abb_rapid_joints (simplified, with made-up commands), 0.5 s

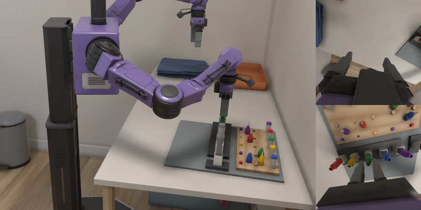R joints 64 44 123 96 23 133 13, 534 -221 937, 1 1 -100, -31 -95 -1, 26. L joints 143 43 47 97 -22 -104 70, 501 241 1102, 0 0 -100, 0 -100 0, 94. Torso joints 734. Base. Camera 115 -1522 1506, 11 92 -38, 99 -11 4
T_ROB_R: MoveAbsJ [63.7,43.8,123.5,96.0,23.1,133.0,13.3], v10, fine, tool0;
T_ROB_R: g_MoveTo 26.5;
T_ROB_L: MoveAbsJ [143.1,43.0,47.3,96.7,-22.1,-103.5,70.3], v10, fine, tool0;
T_ROB_L: g_MoveTo 94.0;
Set_torso [734.2];
Set_base [0.0,0.0,0.0];

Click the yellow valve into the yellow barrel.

T_ROB_R: MoveAbsJ [65.6,42.3,122.6,81.2,24.7,126.7,4.9], v150, fine, tool0;
T_ROB_L: MoveAbsJ [143.0,43.0,47.3,96.6,-22.1,-103.5,70.3], v10, fine, tool0;
Set_base [0.1,0.0,0.0];
